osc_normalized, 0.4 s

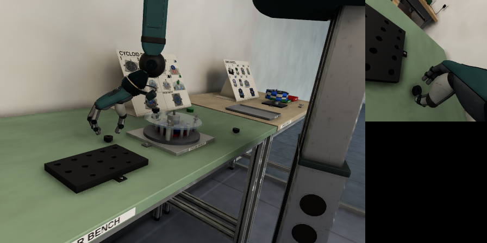R 491 229 41, 11 -13 -98, 76 65 0, 40, tips 15 19 124, 24 75 125, 6 75 125. Base. Camera 16 809 297, 36 -89 -27, -91 -41 12

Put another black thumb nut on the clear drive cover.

[-0.003, -0.001, -0.022, -0.008, 0.000, 0.002, 0.16, 0.000, 0.000, 0.000, 0.000, 0.000, 0.000, 0.000, 0.000, 0.000, 0.000, 0.000, 0.000]
